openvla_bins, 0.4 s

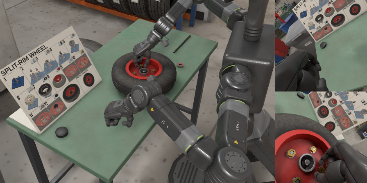R 19 -125 1436, 0 75 66, -98 14 -16, 9, tips 14 29 125, 15 62 125, 6 44 74, -10 40 66, -21 39 60. L -65 116 1033, 0 75 66, 92 26 -29, 9, tips 18 -30 106, 18 -65 108, 6 -43 74, -10 -40 66, -22 -39 59. Base. Camera 940, 0 -75 -66

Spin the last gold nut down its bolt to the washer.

134 119 139 128 128 128 20 127 127 128 128 128 128 128 128 128 128 128 128 128 128 128 128 128 128 128 128 128 26 128 128 128 128 128 128 128 128 128 128 128 128 128 128 128 128 128 128
